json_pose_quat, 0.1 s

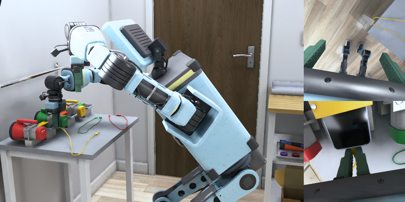R 632 -223 65, 1 5 -100, -41 -91 -5, 9. L 490 106 323, 0 0 -100, 0 -100 0, 110. Base. Camera 381 1585 621, -11 -96 -24, -99 12 -1
{"right": {"position": [0.632, -0.223, 0.065], "rotation": [0.027, -0.977, 0.210, -0.001], "gripper": 0.009}, "left": {"position": [0.490, 0.106, 0.323], "rotation": [0.000, 1.000, 0.000, 0.001], "gripper": 0.110}, "base": [0.000, 0.000, 0.000]}

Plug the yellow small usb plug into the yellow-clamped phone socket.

{"right": {"position": [0.643, -0.228, 0.065], "rotation": [0.025, -0.977, 0.212, -0.014], "gripper": 0.000}, "left": {"position": [0.491, 0.106, 0.322], "rotation": [0.000, 1.000, 0.000, 0.000]}}
